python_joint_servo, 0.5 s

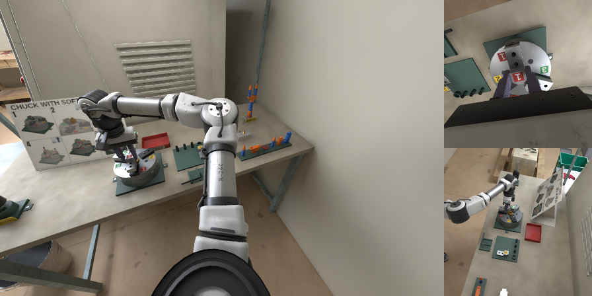R joints 16 109 -90 91 -72 89 61, 709 277 132, 1 1 -100, -22 97 0, 30. Torso joints 608. Base. Camera 253 -13 546, 73 -12 -67, -16 -99 0
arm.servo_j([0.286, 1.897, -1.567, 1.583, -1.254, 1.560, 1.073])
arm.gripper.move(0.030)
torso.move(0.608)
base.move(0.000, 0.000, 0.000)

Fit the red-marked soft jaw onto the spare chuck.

arm.servo_j([0.288, 1.885, -1.581, 1.594, -1.266, 1.544, 1.077])
arm.gripper.move(0.000)
